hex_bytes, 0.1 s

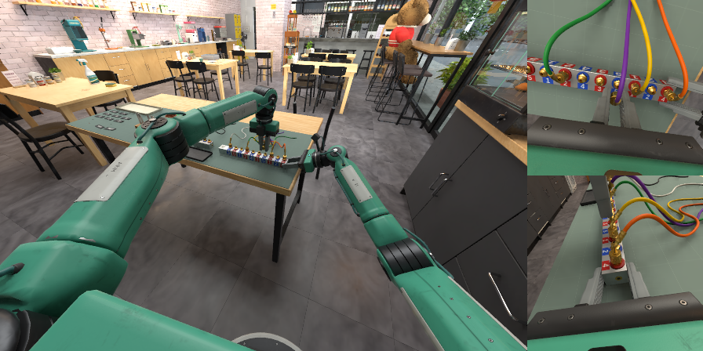R 99 450 624, -86 38 35, 38 0 93, 35. L 2 396 663, -1 100 0, 93 0 -38, 15. Camera 470, 0 64 77, 100 0 0

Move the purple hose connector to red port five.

8008007FF800800800C727F17097C9800800800ED0
